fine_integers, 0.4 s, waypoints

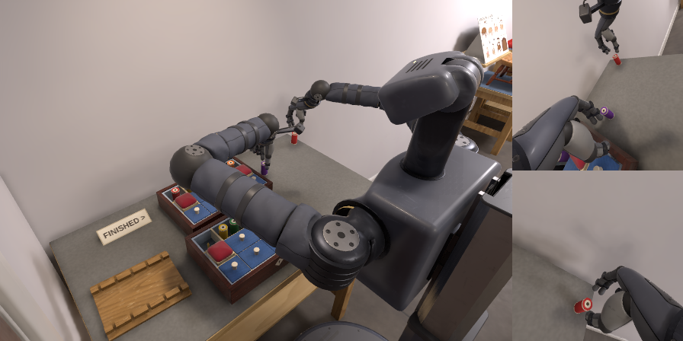R 687 -346 85, 0 0 -100, 99 -15 0, 38, tips 15 20 125, 24 73 126, 6 74 125, -10 40 66, -22 39 60. L 550 -55 114, -1 0 -100, -82 57 1, 39, tips 15 -20 125, 24 -73 126, 7 -74 126, -10 -40 65, -21 -39 59. Base. Camera -129 578 776, 60 -52 -60, -65 -76 0
68713,-34575,8547,23766,20492,19,3800,1538,2048,12455,2362,7339,12579,640,7356,12507,-1019,4008,6601,-2175,3903,5954,55017,-5507,11386,14583,-27675,-67,3874,1526,-1979,12474,2386,-7340,12573,656,-7367,12560,-995,-3982,6550,-2128,-3882,5946,0,0,0

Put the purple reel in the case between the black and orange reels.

68741,-34580,8573,23769,20502,27,3788,1550,1976,12374,2358,7333,12581,643,7362,12504,-1024,4002,6591,-2183,3972,5875,61148,-10224,8448,16163,-26990,-7,3886,1537,-1985,12476,2379,-7402,12568,660,-7376,12559,-1001,-3990,6527,-2094,-3884,5946,-4,0,1
